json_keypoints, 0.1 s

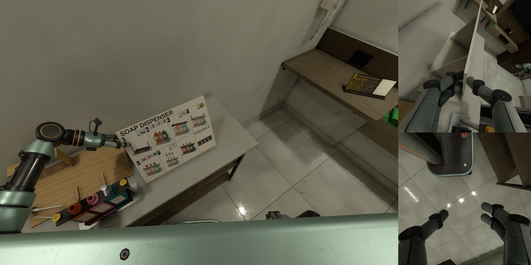R 129 -302 853, 0 0 -100, 100 0 0, 60, tips 0 -39 145, 12 38 146, -12 38 146. L 467 291 1011, 19 -77 -61, -66 -56 50, 1, tips 0 11 145, 12 -6 146, -12 -8 147. Base. Camera 122 -3 1580, 56 -3 -83, -5 -100 0
{"right": {"points": [129.1, -302.1, 973.1, 89.5, -302.5, 853.0, 169.1, -302.5, 853.2], "thumb": [0.0, -38.7, 145.4], "index": [11.5, 37.9, 146.4], "middle": [-11.5, 37.9, 146.4]}, "left": {"points": [444.6, 382.8, 1084.8, 459.9, 284.7, 1016.5, 473.8, 296.4, 1006.0], "thumb": [0.0, 11.2, 145.1], "index": [11.5, -5.8, 146.2], "middle": [-11.5, -8.1, 147.0]}, "base": [0.0, 0.0, 0.000]}

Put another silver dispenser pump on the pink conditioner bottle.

{"right": {"points": [129.1, -302.2, 973.1, 89.3, -302.6, 853.0, 169.4, -302.6, 853.2], "thumb": [0.0, -39.0, 145.4], "index": [11.5, 39.0, 146.6], "middle": [-11.5, 39.0, 146.6]}, "left": {"points": [444.7, 382.8, 1084.8, 458.1, 283.1, 1018.0, 475.8, 298.1, 1004.6], "thumb": [0.0, 14.2, 145.1], "index": [11.5, -9.8, 146.2], "middle": [-11.5, -12.1, 147.0]}}
